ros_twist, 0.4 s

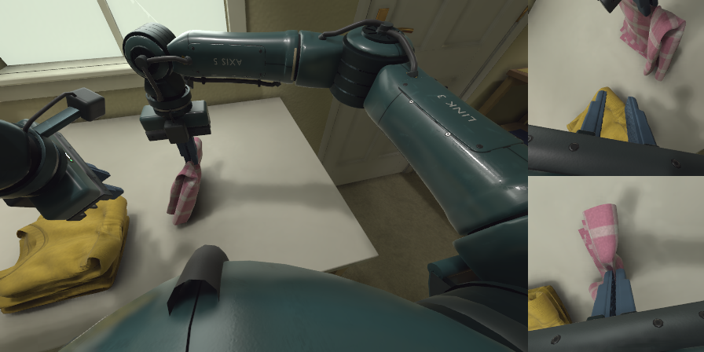R 459 59 918, 0 1 -100, -3 -100 -1, 3. L 368 180 972, 52 1 -86, -74 -51 -45, 26. Base. Head -14 48. Camera 105 -19 1226, 64 -16 -75, -24 -97 0

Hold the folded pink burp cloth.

right_twist: {linear: {x: -0.027, y: -0.035, z: 0.097}, angular: {x: -0.04, y: -0.07, z: 0.04}}
right_gripper: {position: 0.000}
left_twist: {linear: {x: 0.000, y: 0.000, z: 0.000}, angular: {x: 0.00, y: 0.00, z: 0.00}}
left_gripper: {position: 0.026}
cmd_vel: {linear: {x: 0.000, y: 0.000}, angular: {z: 0.000}}
head: {pan: 0.00, tilt: 0.00}
